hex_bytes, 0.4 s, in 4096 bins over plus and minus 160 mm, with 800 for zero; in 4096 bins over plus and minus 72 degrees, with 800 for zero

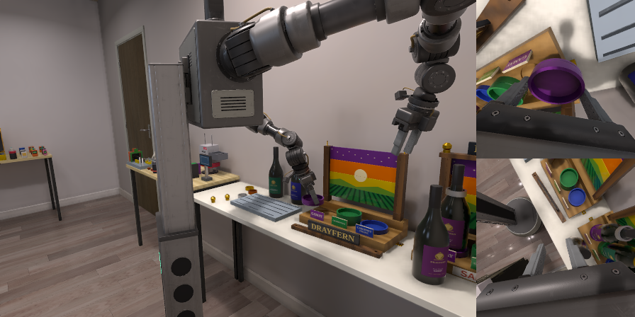R 461 151 812, -14 94 31, 92 0 40, 40. L 325 441 1263, 38 93 0, -1 0 100, 97. Base. Camera 542, -1 19 98, 100 4 0

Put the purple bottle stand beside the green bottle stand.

800800800800800800A2063764B9A080580680F294800800800
